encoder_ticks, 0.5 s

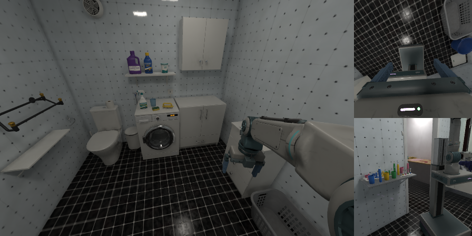R joints 0 -7 -7 122 -1 65 -7, 378 -47 293, 0 0 -100, 0 -100 0, 110. Torso joints 516. Base. Camera 12 164 734, 87 13 -48, 15 -99 0
2052,1963,1964,3438,2036,2791,1967,110,516,0,0,2048

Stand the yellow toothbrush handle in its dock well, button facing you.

2052,1963,1964,3438,2036,2791,1966,110,516,12,0,2010
